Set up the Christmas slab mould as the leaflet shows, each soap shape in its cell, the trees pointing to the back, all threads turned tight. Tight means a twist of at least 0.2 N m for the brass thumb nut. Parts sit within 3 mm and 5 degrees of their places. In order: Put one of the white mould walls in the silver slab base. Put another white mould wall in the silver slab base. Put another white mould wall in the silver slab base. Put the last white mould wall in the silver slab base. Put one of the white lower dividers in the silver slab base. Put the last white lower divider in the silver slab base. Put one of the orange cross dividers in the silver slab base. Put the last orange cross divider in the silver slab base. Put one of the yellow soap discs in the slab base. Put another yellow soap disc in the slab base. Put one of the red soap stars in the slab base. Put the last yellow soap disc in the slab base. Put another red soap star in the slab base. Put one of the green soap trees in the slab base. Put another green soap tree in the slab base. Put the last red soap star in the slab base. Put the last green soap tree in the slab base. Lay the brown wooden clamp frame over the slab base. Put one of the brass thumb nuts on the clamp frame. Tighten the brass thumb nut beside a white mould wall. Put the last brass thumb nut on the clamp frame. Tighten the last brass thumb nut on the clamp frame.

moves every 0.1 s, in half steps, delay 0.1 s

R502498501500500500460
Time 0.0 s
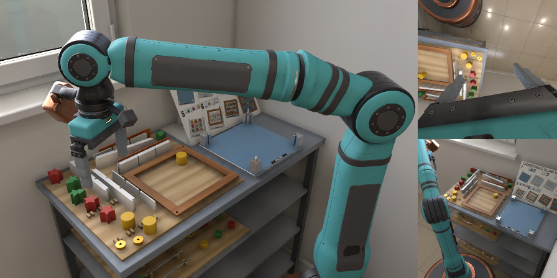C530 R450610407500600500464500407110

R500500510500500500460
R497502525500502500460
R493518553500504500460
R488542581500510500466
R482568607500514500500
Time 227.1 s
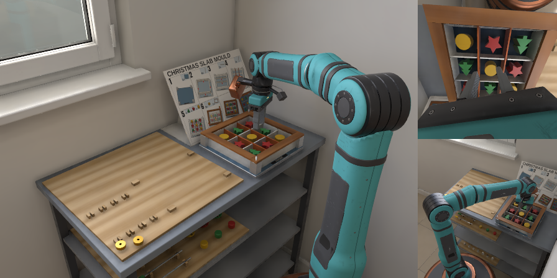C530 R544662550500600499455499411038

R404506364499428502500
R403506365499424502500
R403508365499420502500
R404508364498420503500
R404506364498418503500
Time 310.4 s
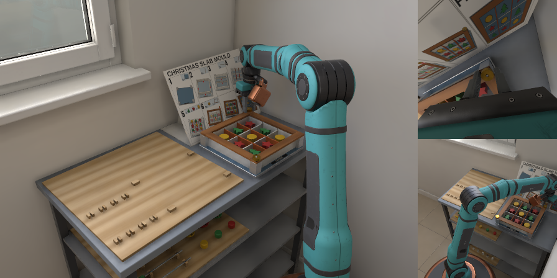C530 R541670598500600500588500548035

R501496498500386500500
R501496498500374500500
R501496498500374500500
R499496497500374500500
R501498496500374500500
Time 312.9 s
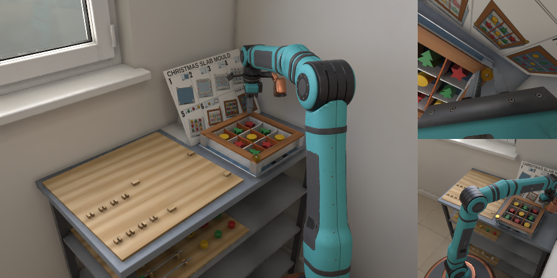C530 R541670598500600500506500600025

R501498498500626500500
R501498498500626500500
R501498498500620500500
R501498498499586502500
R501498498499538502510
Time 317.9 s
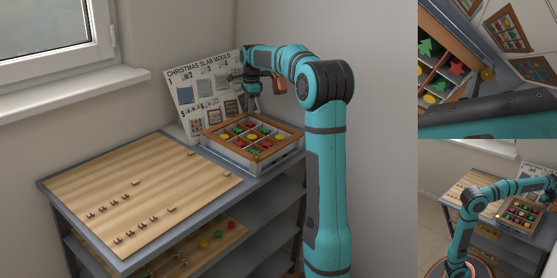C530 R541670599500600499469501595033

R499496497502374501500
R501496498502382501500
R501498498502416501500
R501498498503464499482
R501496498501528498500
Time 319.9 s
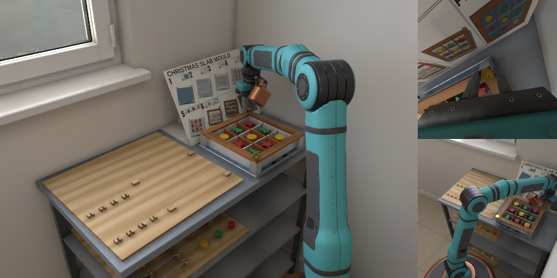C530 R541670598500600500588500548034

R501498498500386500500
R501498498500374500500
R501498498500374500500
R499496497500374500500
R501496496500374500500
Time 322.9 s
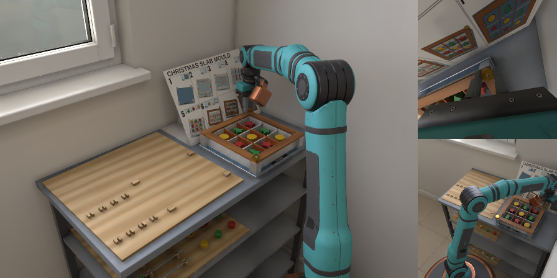C530 R541670598500600500588500548027

R501496498499420502500
R502496497500386500500
R502496497502374501500
R501496496502372501500
R499498497500374500500
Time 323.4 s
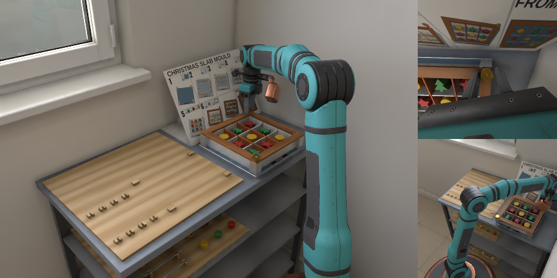C530 R541670599500600499542501591034

R501498498500374500500
R501498498501374498500
R501496498502374501500
R501496496502374501500
R501496498502374501500
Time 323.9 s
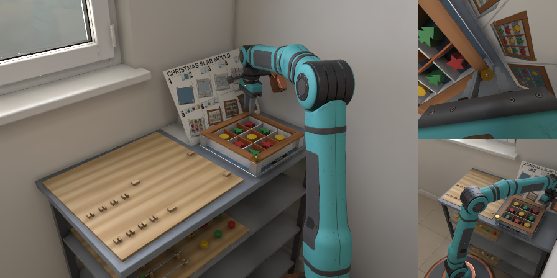C530 R541670599500600499452501588034

R501498498500382500500
R501496498500416500500
R502496497500464500482
R502496497502528501500
R502496497503580499500
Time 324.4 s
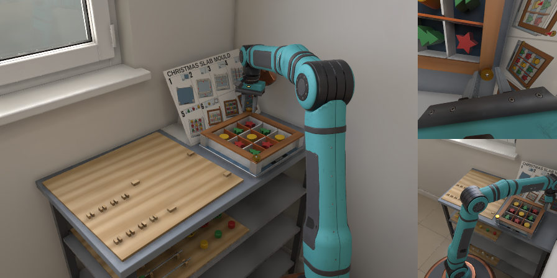C530 R541670599501600499409501542025

R501498498501614498500
R501498498500626500500
R499498497500628500500
R501496498500626500500
R501496498500626500500
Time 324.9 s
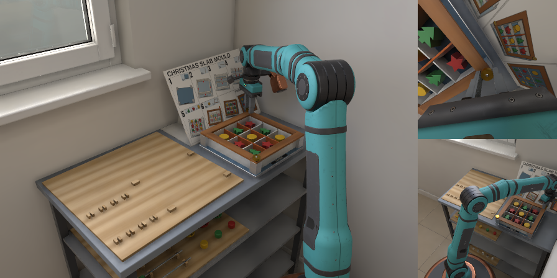C530 R541670598500600500469500595025

R501496498500626500500
R501496498500626500500
R501496498500622500500
R501496498500598500500
R501496498500572500500
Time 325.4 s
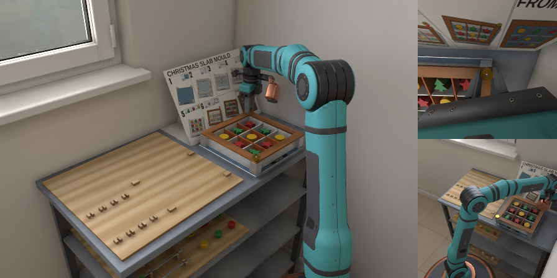C530 R541670598500600500557500582025

R501496498500552500500
R501496498500544500500
R501496498500542500500
R500496500502540501500
R500496500502528501500
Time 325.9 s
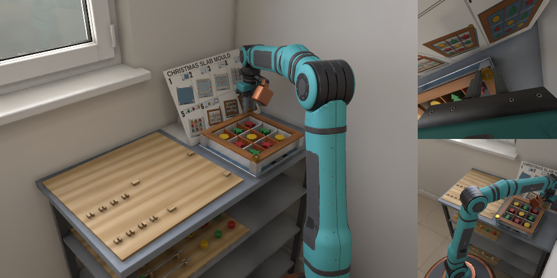C530 R541670598500600499584500554025

hold
hold
hold
R501496498500500500500
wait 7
R501496498500494500510
R501496498500458500509
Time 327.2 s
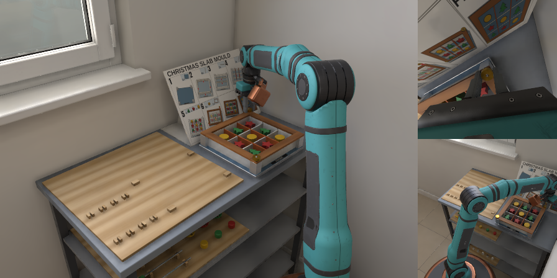C530 R541670598500600499589500546025

R501496498500418500500
R499498497502386501500
R499498497502376501500
R501498496500374500500
R502496497500374500500
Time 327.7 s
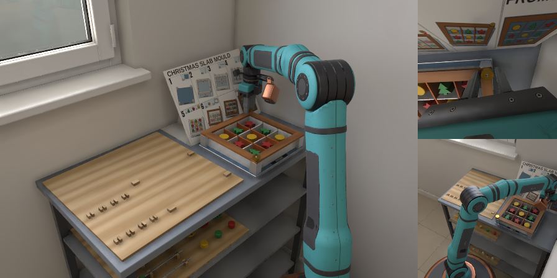C530 R541670598500600500551500586034

R501496498500374500500
R501496498500374500500
R501496498500374500500
R502498497502374501500
R502498497502374501500
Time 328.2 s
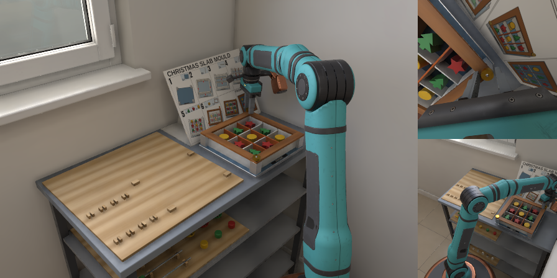C530 R541670598500600499460501592034

R502498497502380501500
R501496498502416501500
R501496498502462501482
R501496498500530500500
R501496498501580498500
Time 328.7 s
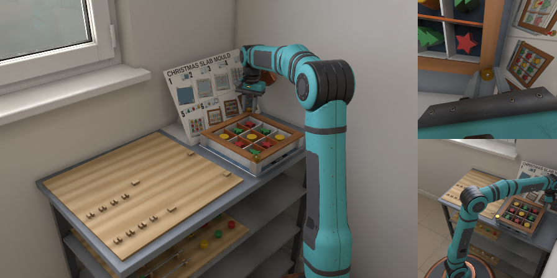C530 R541670598500600500409500541026

R501496498501614498500
R501496498500626500500
R501496498500628500500
R501496498500622500500
R502496497500598500500
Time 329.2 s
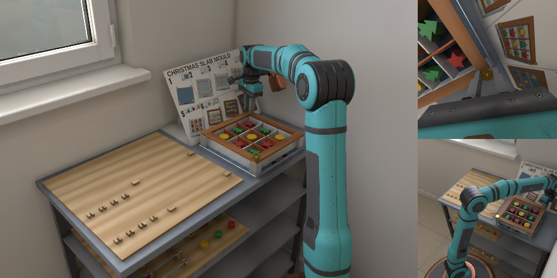C530 R541670598500600500460500592025

R499496497500572500500
R499496497500552500500
R499496497500544500500
R501496498500544500500
R502496497500544500500
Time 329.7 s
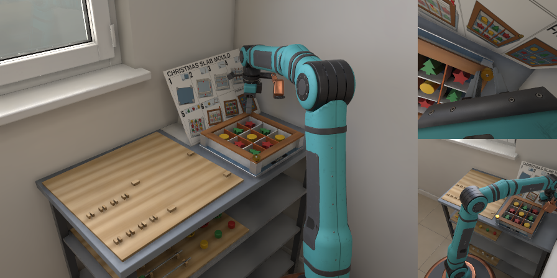C530 R541670598500600500515500599025

R502496497500544500500
R501496498500488500500
hold
hold
hold
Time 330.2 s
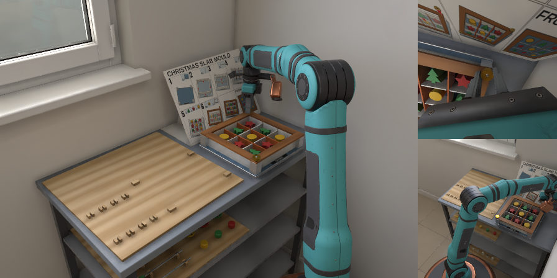C530 R541670598500600500525500597025

hold
R501494496502470501510
R501492496502444501509
R501492496502422501500
R501496498500422500500
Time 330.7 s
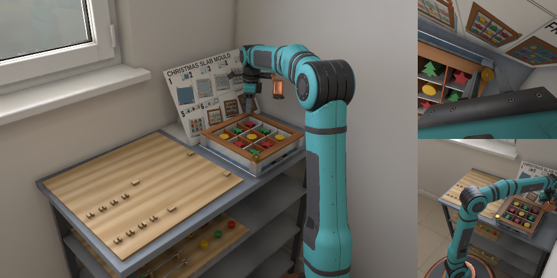C530 R541670598500600500510500600034

R501498498500444500500
R501498498500476500482
R501496496500522500500
R501496496500558500500
R501496496500582500500
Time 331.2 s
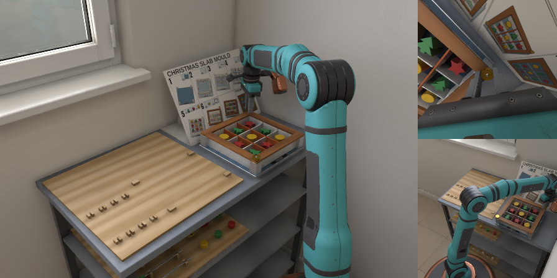C530 R541670598500600500477500597025

R502496497500592500500
R502496497500594500500
R502496497500594500500
R501496496500594500500
R501496496500590500500
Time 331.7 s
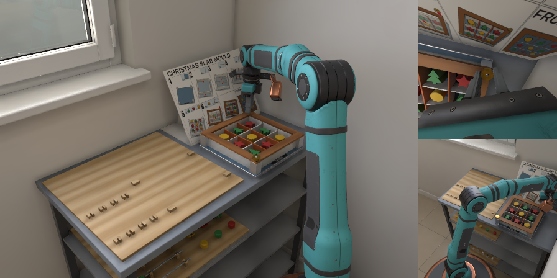C530 R541670598500600501538499592026

R501496496500564500500
hold
hold
R499496497499504502500
hold
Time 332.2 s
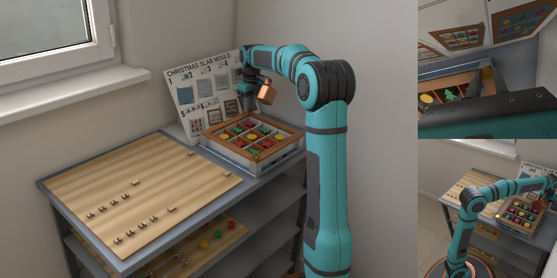C530 R541669598501600501572499570025

hold
R499496497500530500500
R499496497500554500500
R499496497500554500500
R501496496499532502500
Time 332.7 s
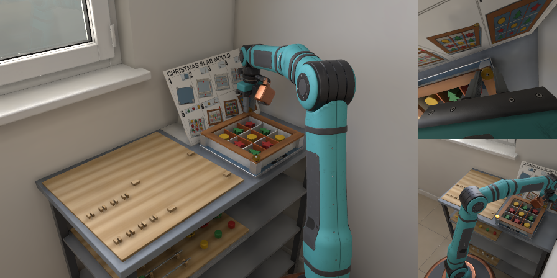C530 R541669598501600501580499560026

hold
hold
hold
R501498496500460500510
R499498497500418500509
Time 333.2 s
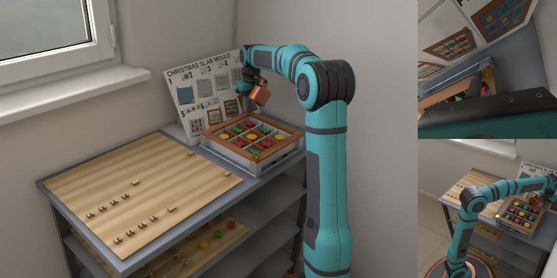C530 R541669598500600500587500549025

R499496497500384500500
R501496498500376500500
R501496498500374500500
R501498498500374500500
R501498498500374500500
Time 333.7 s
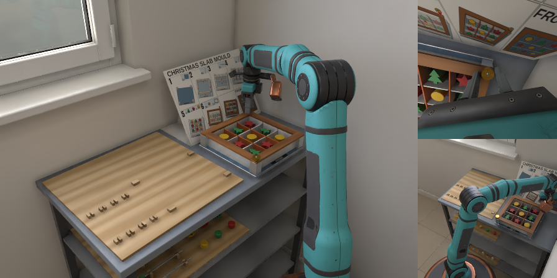C530 R541669598500600500523500597034

R501498498500374500500
R501496496502374501500
R501496496502376501500
R501496496502376501500
R501496498503382499500
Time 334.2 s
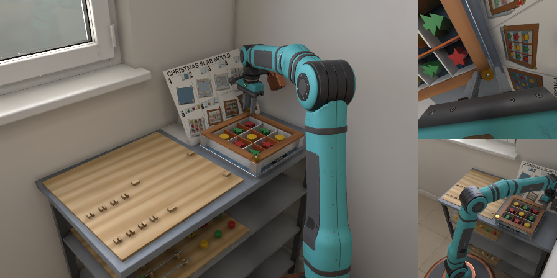C530 R541669598500600500435500576034

R501498498501416498500
R501498498500462500482
R501496498500528500500
R501496498502580501500
R501496498502614501500
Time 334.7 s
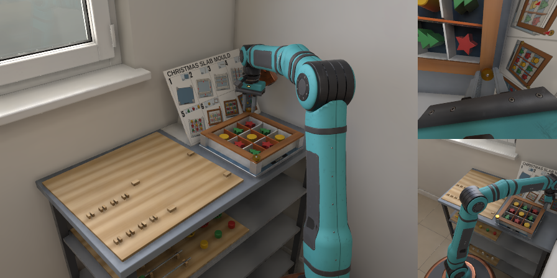C530 R541670598500600500413500549026

R502496497500622500500
R502496497500600500500
R502498497500462500500
hold
hold
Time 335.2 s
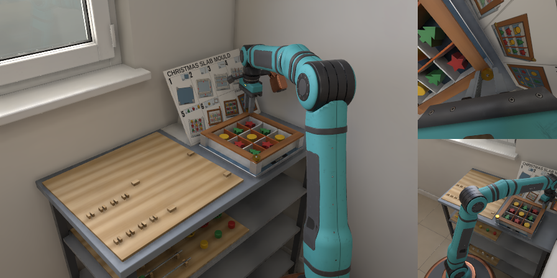C530 R540669598500600501451499587025

hold
hold
R501496498500504500500
hold
hold
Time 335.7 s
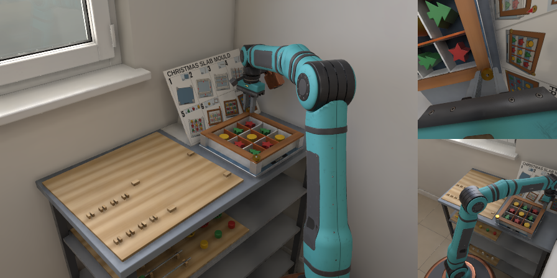C530 R540669598499600500431499572025

hold
R502498497501464498510
R502498497499436497509
R502498497499432497500
R501496498500462500482
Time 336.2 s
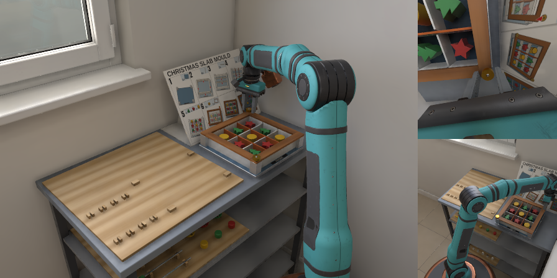C530 R541670598500600500417500556034

R501496498500504500500
R501496496500538500500
R502496497500562500500
R502496497500570500500
R501496498500574500500
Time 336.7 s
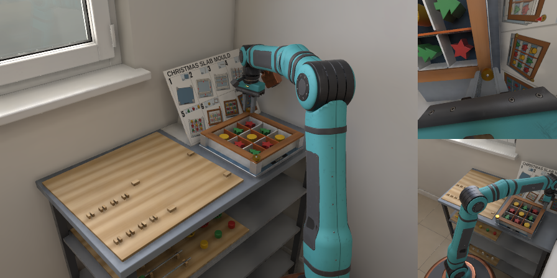C530 R540670598500600500425500566026

R502496497500574500500
R502496497500574500500
R502496497500574500500
R502496497498574499500
R502496497498574499500
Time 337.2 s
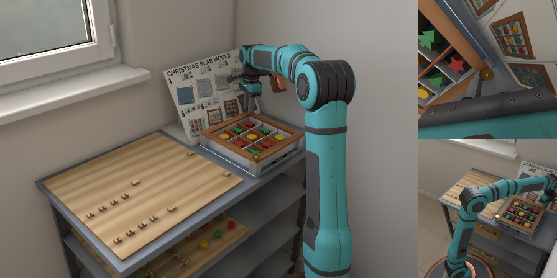C530 R540670598500600500469500595026

R502496497498556499500
R502498497500532500500
R502498497500512500500
hold
hold
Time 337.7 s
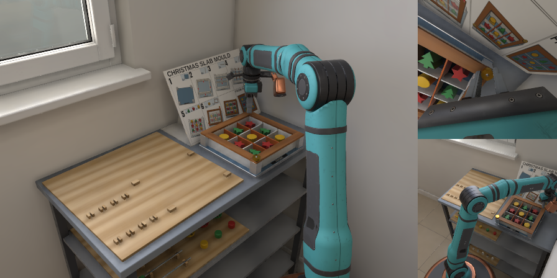C530 R541669598500600500500500600025

R501498496500528500500
R501498496500552500500
R501498496500552500500
hold
hold
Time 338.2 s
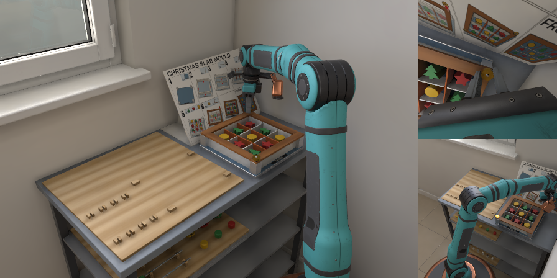C530 R541670598500600501523499597026

hold
hold
R501496498500500500500
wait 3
R501496498500500500511
hold
hold
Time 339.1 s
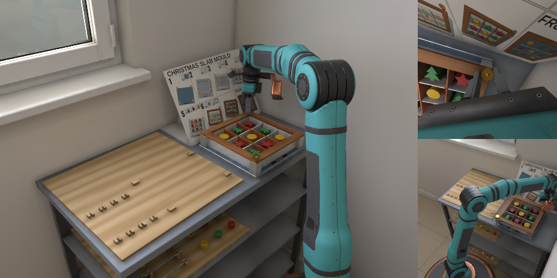C530 R541669599500600500525500597036

hold
R501492496
R501476496
R500456493498502499500
R502438489
R506426477500500500523
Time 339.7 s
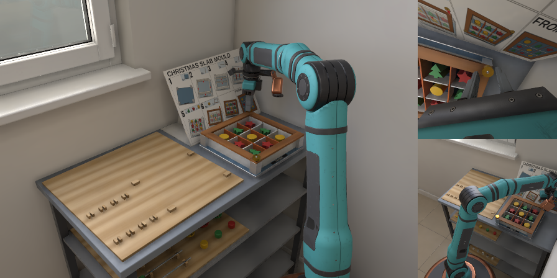C530 R541665598501600500525500597036

R512414455
R518404428
R525396408
R526396399
R527400397
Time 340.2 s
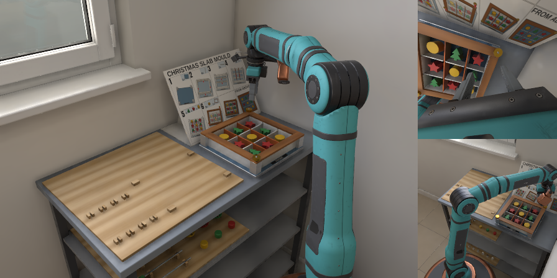C530 R544647586501600500525499597059

R524408402
R522420411
R518442428
R513468446
R509488462
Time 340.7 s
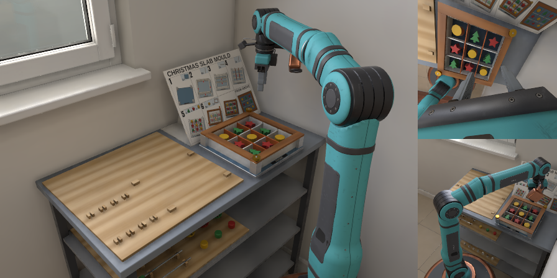C530 R548630567501600501525499597059

hold
hold
hold
hold
hold
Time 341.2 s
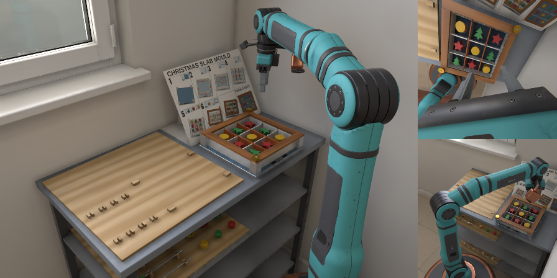C530 R549629564501600500525500597059

hold
hold
hold
hold
hold
